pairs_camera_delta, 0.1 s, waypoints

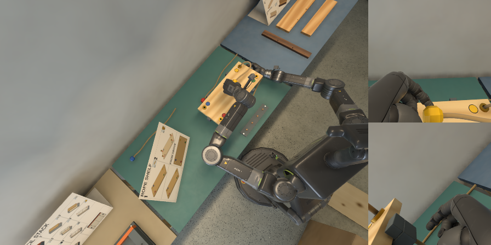R 406 -346 1345, -95 28 15, -21 -92 34, 17, tips 15 25 124, 15 69 126, 6 43 74, -10 40 66, -21 39 59. L 281 -226 1111, 41 -30 86, 86 43 -26, 13, tips 15 -27 124, 15 -66 125, 7 -45 62, -10 -43 56, -22 -42 51. Base. Camera 2162, -13 -31 -94

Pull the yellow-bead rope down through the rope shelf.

R: position x=-23 y=+6 z=+4 rotation rx=+0.0 ry=-0.1 rz=+0.0 grip=-7 thumb thumb_x=+0 thumb_y=+5 thumb_z=+0 index index_x=+0 index_y=-6 index_z=+0 middle middle_x=+0 middle_y=+1 middle_z=+0 ring ring_x=+0 ring_y=+1 ring_z=-1 little little_x=+0 little_y=+0 little_z=+0 | L: position x=+0 y=+0 z=+0 rotation rx=-0.2 ry=-0.4 rz=-0.5 grip=-13 thumb thumb_x=+2 thumb_y=-23 thumb_z=-8 index index_x=+4 index_y=+23 index_z=-8 middle middle_x=+0 middle_y=+0 middle_z=+0 ring ring_x=+0 ring_y=+0 ring_z=+0 little little_x=+0 little_y=+0 little_z=+0 | base forward=+0 left=+0 turn_left=+0.0
